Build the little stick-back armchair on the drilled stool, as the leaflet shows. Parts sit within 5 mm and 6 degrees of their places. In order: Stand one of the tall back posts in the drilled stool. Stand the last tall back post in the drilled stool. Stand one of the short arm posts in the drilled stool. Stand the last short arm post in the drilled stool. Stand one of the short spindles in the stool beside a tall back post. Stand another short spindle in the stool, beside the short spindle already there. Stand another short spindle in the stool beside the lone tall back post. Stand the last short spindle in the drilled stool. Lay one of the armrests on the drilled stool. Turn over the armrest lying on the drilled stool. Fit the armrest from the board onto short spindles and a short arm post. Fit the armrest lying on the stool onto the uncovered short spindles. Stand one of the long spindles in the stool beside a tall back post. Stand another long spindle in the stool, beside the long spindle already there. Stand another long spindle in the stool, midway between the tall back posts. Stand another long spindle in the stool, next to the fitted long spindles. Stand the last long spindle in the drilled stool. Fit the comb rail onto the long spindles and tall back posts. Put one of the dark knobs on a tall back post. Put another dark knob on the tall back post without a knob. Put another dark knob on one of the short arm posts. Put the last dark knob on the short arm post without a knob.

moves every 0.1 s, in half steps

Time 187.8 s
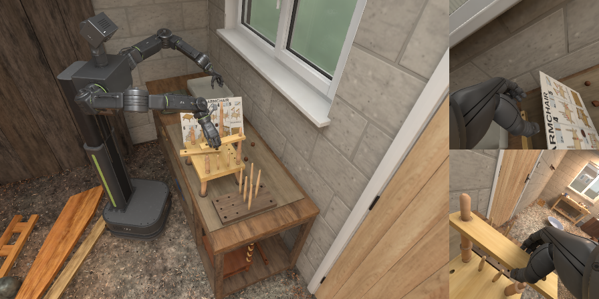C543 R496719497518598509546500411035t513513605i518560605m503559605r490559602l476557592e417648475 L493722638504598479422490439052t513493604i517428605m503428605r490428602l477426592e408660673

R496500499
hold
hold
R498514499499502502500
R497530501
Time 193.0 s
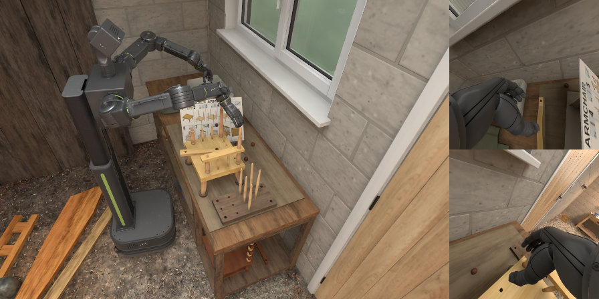C543 R523719544512598515574501432052t513507605i518572605m503571606r490571602l477574592e462652491 L475722656511598482448490415052t513493604i517428605m503428605r490428602l477426592e384660659

B523462562
B518469551
B514476539
B508485524
hold
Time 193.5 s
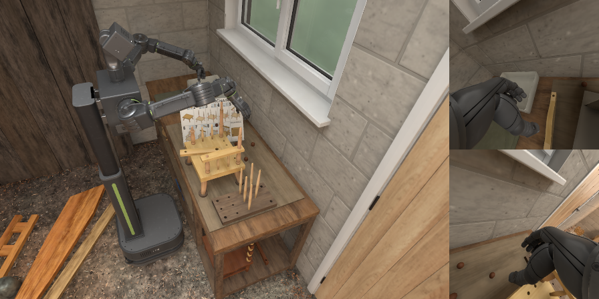C543 R532719559509598517584501446052t513507605i518572605m503571606r490571602l477574592e480652497 L465722661514598484463490408052t513493604i517428605m503428605r490428602l477426592e375660649

hold
Rt500499500m500501500r500501500 B500500500
R489502496500492500500t500498500i500502500m500502500r500503500l500501500
R487510489498482499500
R477516480498470499500l500501500
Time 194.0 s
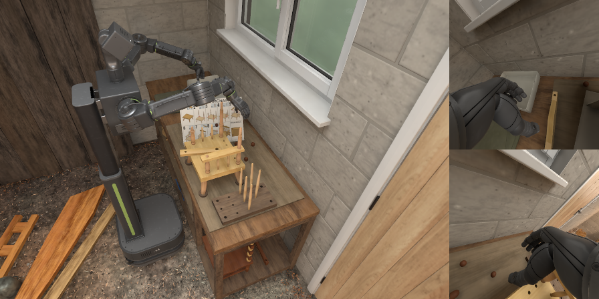C543 R530719560509598517585501448054t513506605i518572606m503572606r490573602l477575592e481651496 L464722662514598484463490407052t513493604i517428605m503428605r490428602l477426592e375660649

R467520477497462497500
R457522478497456497500
R455524477497454497500
R457526478496452499500
R459526478496452499500
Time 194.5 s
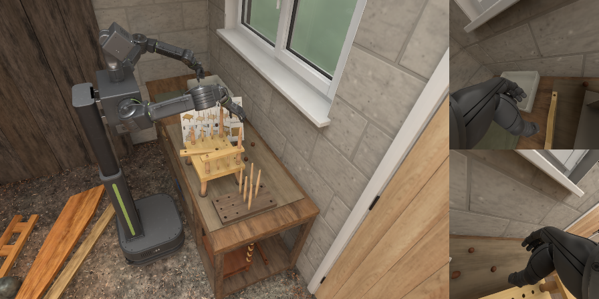C543 R522724556506598517598497478055t513505605i518573605m503573606r490574602l477575592e482650485 L464722662514598484463490407052t513493604i517428605m503428605r490428602l477426592e375660649

R459526478496454499500e508516450
R457526476497454497500e507520446
R457526476497454497500e508530444
R455524477497452497500e506532443
R457524478496454499500
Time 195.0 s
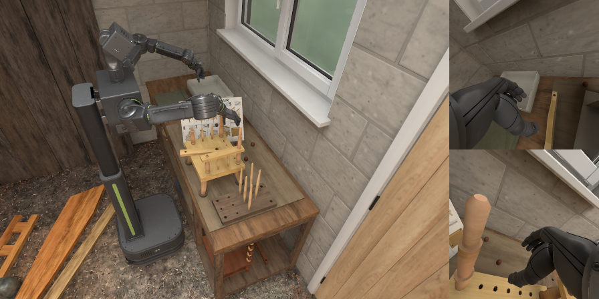C543 R513730551503599515599495513055t513505605i518573605m503573606r490574602l477575592e484654473 L465722662514598484463490407052t513493604i517428605m503428605r490428602l477426592e375660649

R457524478496454499500
R457526478496454499500e499524451
R457526478497452497500e497532449
R459526478497452497500
R459524476497452497500
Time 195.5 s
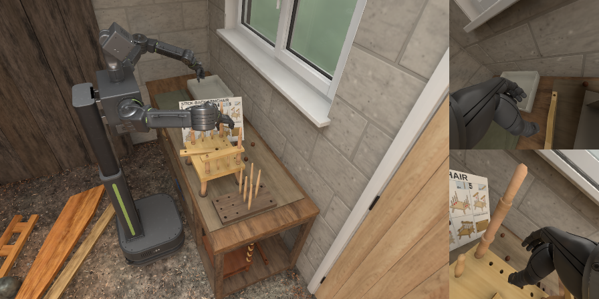C543 R504736547500599512589494546055t513505605i518573605m503573606r490574602l477575592e483659463 L465722662514598484463490407052t513493604i517428605m503428605r490428602l477426592e375660649

R457526478497454497500e494520460
R457524478497454497500e493524462
R457526478496454499500e493522464
R459526478496454499500e493518464
R459526478496454499500e493520470
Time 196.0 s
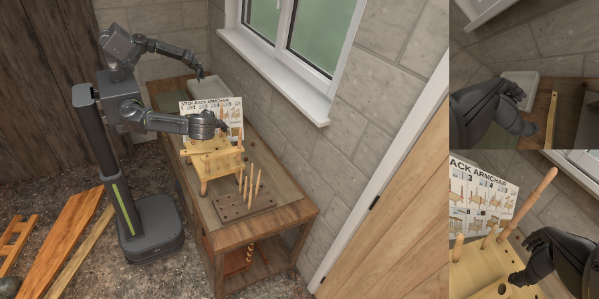C543 R496741543499600509568494573055t513505605i518573605m503573606r490574602l477575592e482664454 L465722662514598484463490407052t513493604i517428605m503428605r490428602l477426592e375660649

R456526480497454497500e493520470
R456526480497452497500e493520477
R457524478497452497500e492518479
R457524478496454499500e494512486
R457524478496454499500e496506492
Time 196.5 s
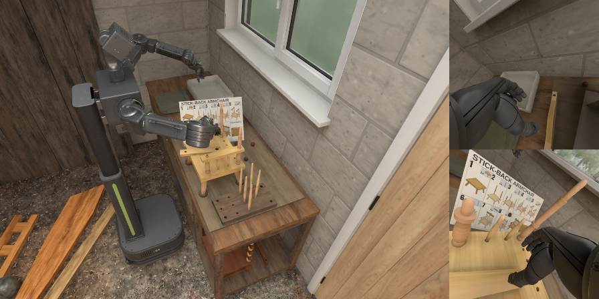C543 R487747538498600506538495592055t513505605i518573605m503573606r490574602l477575592e480668448 L465722662514598484463490407052t513493604i517428605m503428605r490428602l477426592e375660649

R456526480497454497500e500496500
R456526480497452497500e502494507
R456526480497452497500e505486512
R456526480495452496500e507484523
R458524480495454496500e509478530
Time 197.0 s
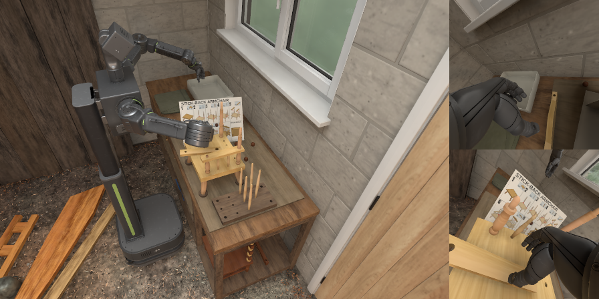C543 R478752534499600503505498600055t513505605i518573605m503573606r490574602l477575592e480667449 L465722662514598484463490407052t513493604i517428605m503428605r490428602l477426592e375660649

R460524481496458499500e511474533
R469528486496468499500e509492524
R480532489498480499500e506512513
R489526494498490499500e503524503
Re501520498
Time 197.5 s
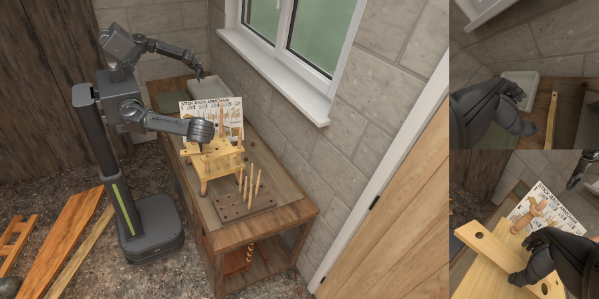C543 R472758532500600500483500599055t513505605i518573605m503573606r490574602l477575592e481667452 L465722662514598484463490407052t513493604i517428605m503428605r490428602l477426592e375660649

R497504497500498500500
R496500499
hold
hold
hold
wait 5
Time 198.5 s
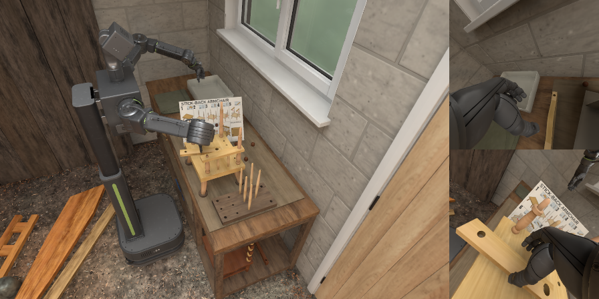C543 R472759532500600500482500598055t513505605i518573605m503573606r490574602l477575592e481668452 L465722662514598484463490407052t513493604i517428605m503428605r490428602l477426592e375660649

R492510498500502500500
R490520493501504498500
R490530493e493548483
R494532494e495542490
Re498528499
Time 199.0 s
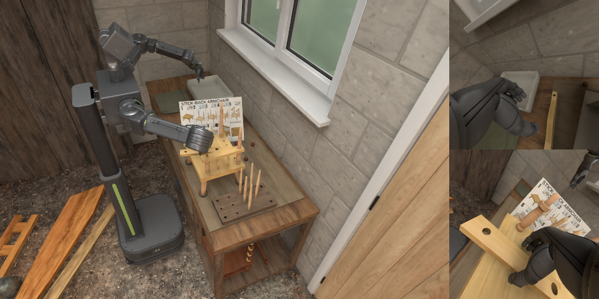C543 R471764531500600500484500599055t513505605i518573605m503573606r490574602l477575592e480674449 L465722662514598484463490407052t513493604i517428605m503428605r490428602l477426592e375660649

R499512497
hold
Rt500502500i500498500m501497500r500497500l500497500
Rt500504500i500496500m501495500r500495500l500495500
Ri500496500
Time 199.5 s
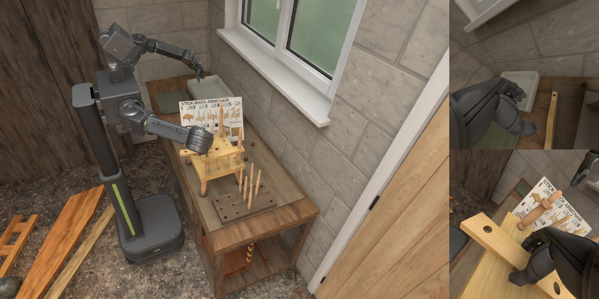C543 R471765531501600500484500599050t513508605i518571605m504570606r490571602l477571592e480676449 L465722662514598484463490407052t513493604i517428605m503428605r490428602l477426592e375660649

Rt500504500i500496500m500495500r500495500l500496500
Rt500504500i500495500m500494500r500495500l500495500
Rt500504500i500495500m500494500r500495500l500495500
Rt500504500i500495500m500494500r500495500l500495500
Rt500504500i500494500m500494500r500495500l500495500
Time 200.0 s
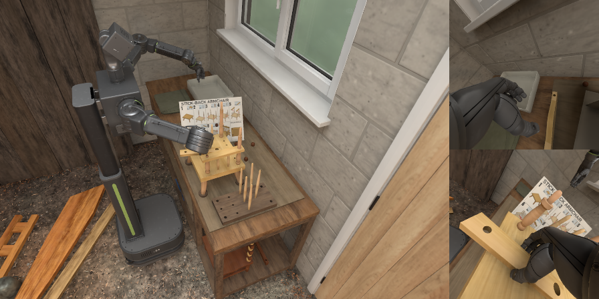C543 R471765531500600500484500599038t513512605i518564606m504563606r490564602l477564592e480676449 L465722662514598484463490407052t513493604i517428605m503428605r490428602l477426592e375660649

Rt500499500i500495500m500499499r500495500l500495500
Ri500494500r500495500l500495500
Rt500506499i500498499m500497499r500494500l500495500
Rt501517498i500495499m500495499r500499500
Rt501525495i499492498m500493499r500498499
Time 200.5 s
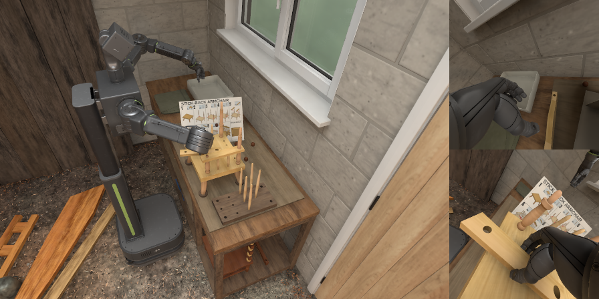C543 R471765531501600500484500599036t513512605i518561605m504560605r490560603l477557592e480676449 L465722662514598484463490407052t513493604i517428605m503428605r490428602l477426592e375660649

Rt501524495i499491498m500494498r500497499
R498496499t501523495i499489498m500492498l500499500
R498480499m500491498r500497499e497496495
R497458501t500523495e493488481
R500430506500498500500i500488497e490486474
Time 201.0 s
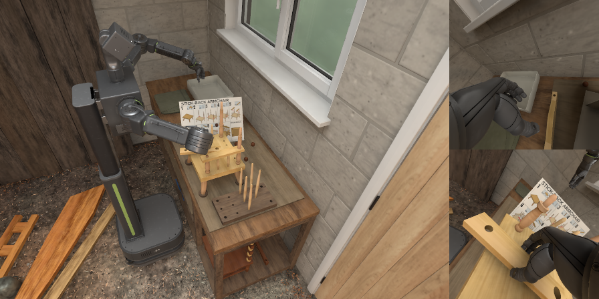C543 R471761531501600500484500599035t514513605i517561606m503560606r489560602l477556592e480675448 L465722662514598484463490407052t513493604i517428605m503428605r490428602l477426592e375660649

R500406513500494500500e492470479
R502388520500490500500
R502378526500488500500
R504372528499488502500
R505370529499488502500t499523494
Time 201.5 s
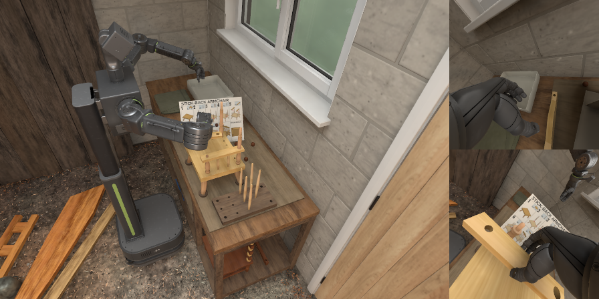C543 R472737536500600500477500597035t514513605i517561605m503560606r489560602l477556592e478666445 L465722662514598484463490407052t513493604i517428605m503428605r490428602l477426592e375660649

R505370529502488501500e498450512
R505370529502486501500e499448516
R507372532500486500500
R507374536500486500500
R509380545500486500500
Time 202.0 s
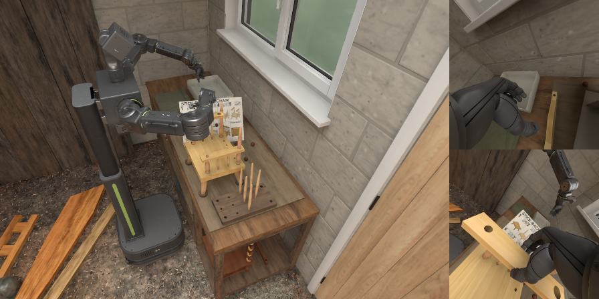C543 R474710543501600500467500595035t513513604i517560605m503560606r489560602l477556592e478655448 L465722662514598484463490407052t513493604i517428605m503428605r490428602l477426592e375660649

R513392557500486500500
R515424570499488502500e516470574
R517458577500490500500t499523495e518482581
R513488563502492501500e515494570
R509504545
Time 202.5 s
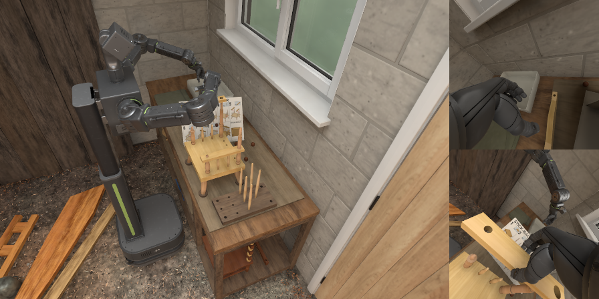C543 R478698557500600500460500591035t512513604i517560605m503560606r489560602l477556592e481650462 L465722662514598484463490407052t513493604i517428605m503428605r490428602l477426592e375660649

R504508520
R502506507
hold
R499500497
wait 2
R497512495500496500500
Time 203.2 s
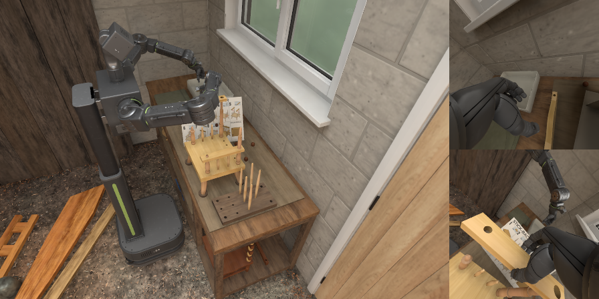C543 R478699560500600500459500591035t512513604i517560605m503560606r489560602l477556592e482651465 L465722662514598484463490407052t513493604i517428605m503428605r490428602l477426592e375660649

R497526491503494499500
R497542489506494502500
R500550487511498504500
R502554488517500507500
R502554486518500508500
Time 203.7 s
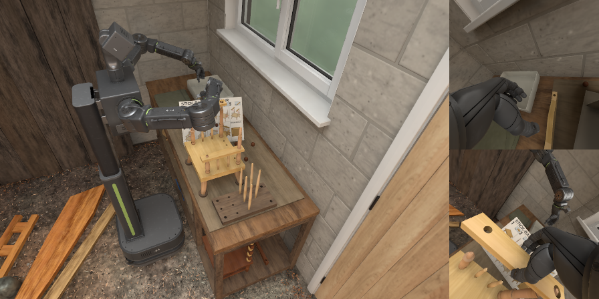C543 R478707558498600506457494590035t512513604i517560605m503560606r489560602l477556592e483657462 L465722662514598484463490407052t513493604i517428605m503428605r490428602l477426592e375660649

R501548490515500507500e502540482
R500538494
R497526501
R494514504498500499500
R493508508i500490498m500491497r500498500
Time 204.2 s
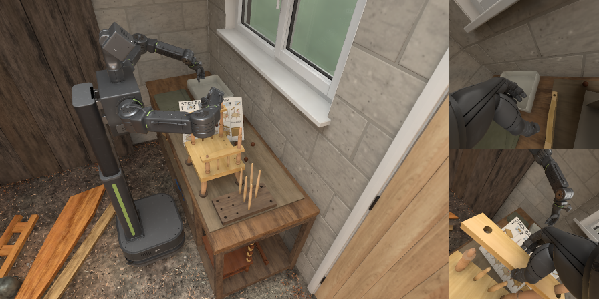C543 R478715558495599512457487589035t512513604i517560605m503560606r489560602l477556592e483663460 L465722662514598484463490407052t513493604i517428605m503428605r490428602l477426592e375660649

R493504508495500496500
R496506507489500494500
R497508503483500493500
R498514499485500493500
R499516496489500494500
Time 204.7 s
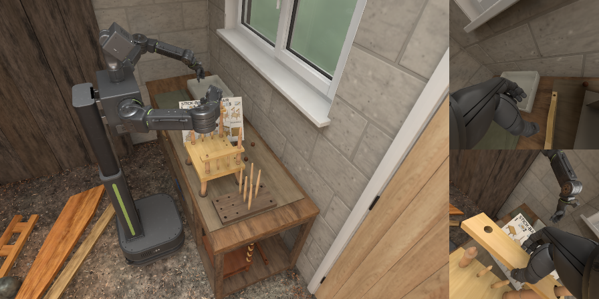C543 R478717559498600504457496590035t512513604i517561605m503560606r489560602l477556592e484660465 L465722662514598484463490407052t513493604i517428605m503428605r490428602l477426592e375660649

R498514493
R498508493497500497500
hold
hold
hold
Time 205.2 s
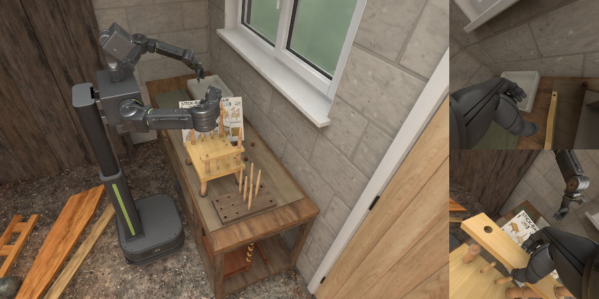C543 R478719559500600501457499590035t512513604i517561605m503560606r489560602l477556592e484660466 L465722662514598484463490407052t513493604i517428605m503428605r490428602l477426592e375660649

R499512497
R499530497502500501500
R499552497
R499566497e505530512
R499564497
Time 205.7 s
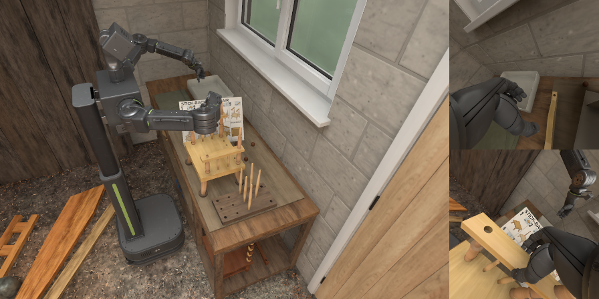C543 R478728559500600502457499590035t512513604i517561605m503560606r489560602l477556592e485664467 L465722662514598484463490407052t513493604i517428605m503428605r490428602l477426592e375660649

R499554497
R499546497
R497540497
R497536497
R499530497
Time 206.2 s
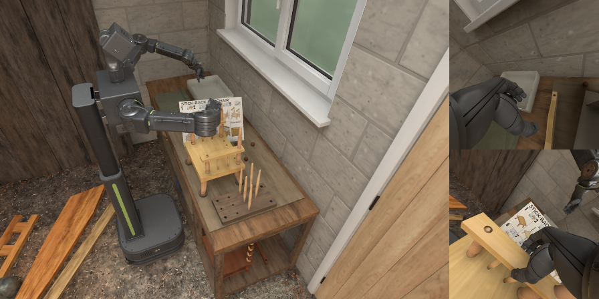C543 R478737559500600502457498590035t512513604i517561605m503560606r489560602l477556592e485669468 L465722662514598484463490407052t513493604i517428605m503428605r490428602l477426592e375660649

R499520497
R499510497m501490496r501497499
hold
R499500497
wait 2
Rt499512498i500495499m500495498r500499500
Rt499500500i500499500m500499500r499500500
Rt500499500i500501500m500501500r500501500l500501500
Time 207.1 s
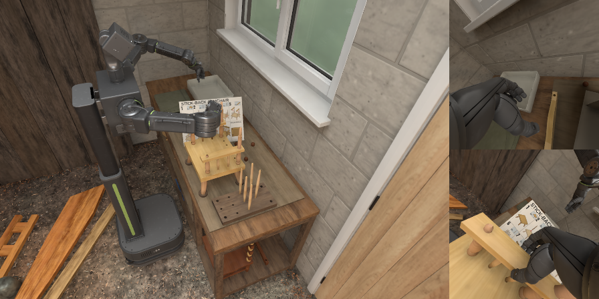C543 R478740559500600502457499590035t512512604i517561605m503560605r490560602l477556592e485671469 L465722662514598484463490407052t513493604i517428605m503428605r490428602l477426592e375660649

Rt500499500i500502500m500502500r500502500l500502500
Rt500499500i500503500m500503500r501503500l500503500
Rt500498500i500503500m500503500r500503500l500504500
Rt500495500i500507500m500507500r500507500l500511500
Rt500498500
Rt501500500i500504500l500507500
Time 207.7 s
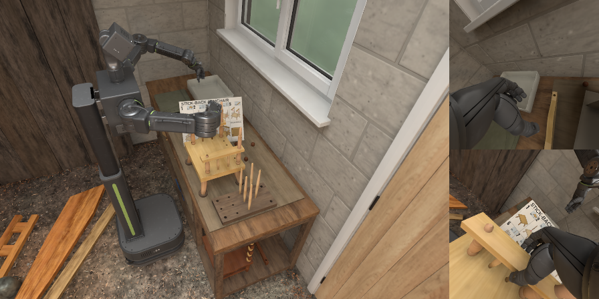C543 R478740559500600502457499590048t512507605i517568606m503568605r490568602l477567592e485671469 L465722662514598484463490407052t513493604i517428605m503428605r490428602l477426592e375660649

Rr500502500l499504500
R499488497t500499500i500502500m500503500r500503500l500503500
R497468497t500499500r500503500l500503500
R501446490500502500500t500507500i500495500m500494500r500494500l500494500
R505432478500506500500t500512500i500489500m500488500r500488500l500489500e495464471
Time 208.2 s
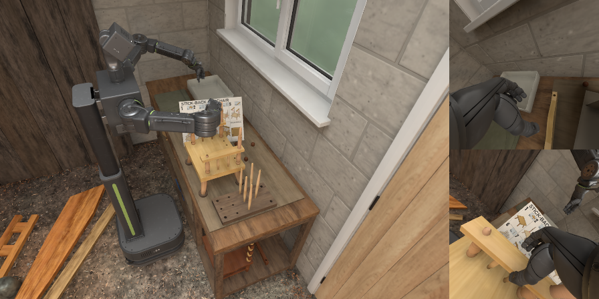C543 R478736558500600502457499590049t513508605i517570606m503570605r490570602l477571592e485669467 L465722662514598484463490407052t513493604i517428605m503428605r490428602l477426592e375660649

R517434455500514500500t500512500i500489500m500488500r500488500l500489500e489462448
R531450422500526500500t500502500i500499500m500499500r500494500l500496500e480466418
R544470394501536498500t501509498i500495499m500498499r500496500l500497500e469478393
R550486377501540498500t500503500i500496500m500497500e458488382
R552496370501542498500t500503500e449496383
